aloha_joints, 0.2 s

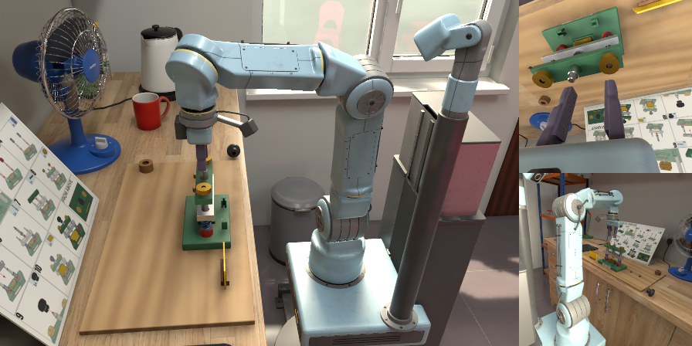R joints 84 -13 93 83 -28 119 -27, 399 161 203, 0 -1 -100, 4 100 -1, 36. Torso joints 325. Base. Camera 357 910 664, -8 -84 -54, -100 8 1
[1.469, -0.221, 1.628, 1.446, -0.485, 2.072, -0.477, 0.50, 0.325, 0.000, 0.000, 0.000]

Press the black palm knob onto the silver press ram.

[1.468, -0.220, 1.627, 1.447, -0.485, 2.071, -0.476, 0.50, 0.325, 0.000, -0.042, 0.000]
